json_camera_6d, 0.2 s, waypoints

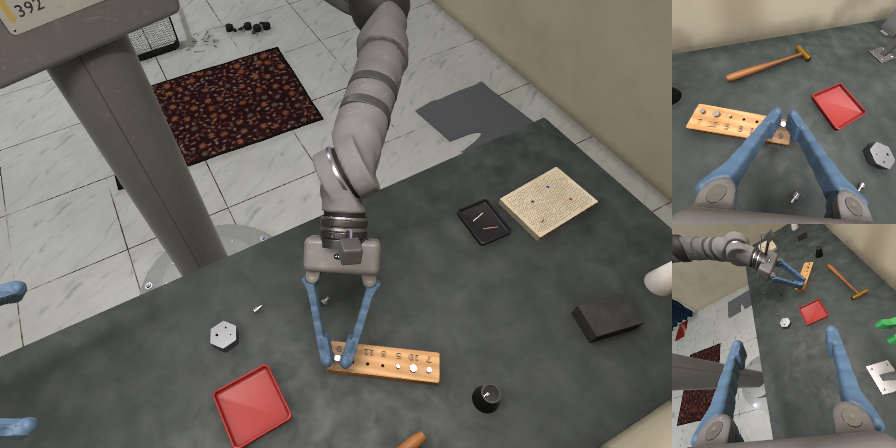R -320 133 468, 72 3 70, 32 88 -37, 124. L 2 180 639, -5 100 7, -99 -6 9, 8. Camera 667, -4 -57 -82
{"right": {"position": [-0.320, 0.133, 0.468], "rotation": [0.623, -0.483, -0.616, 0.317, 0.875, -0.365], "gripper": 0.124}, "left": {"position": [0.002, 0.180, 0.639], "rotation": [-0.091, 0.063, -0.994, -0.995, -0.057, 0.087], "gripper": 0.008}}

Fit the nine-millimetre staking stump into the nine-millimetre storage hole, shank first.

{"right": {"position": [-0.320, 0.133, 0.468], "rotation": [0.623, -0.483, -0.616, 0.317, 0.875, -0.365], "gripper": 0.124}, "left": {"position": [0.002, 0.181, 0.640], "rotation": [-0.091, 0.063, -0.994, -0.995, -0.057, 0.087], "gripper": 0.016}}
